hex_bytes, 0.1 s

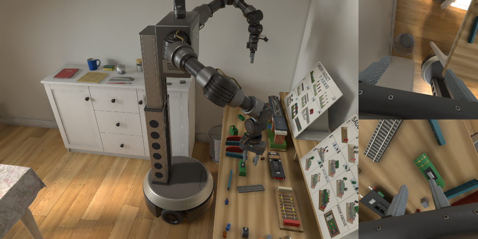R 314 848 933, 0 100 0, -83 0 55, 43. L 501 656 1801, 0 100 0, -19 0 -98, 110. Base. Camera 1716, -2 54 84, 100 3 0

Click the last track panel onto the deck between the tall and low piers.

89A79C8127FE8009749C2800800800800800800000800800800
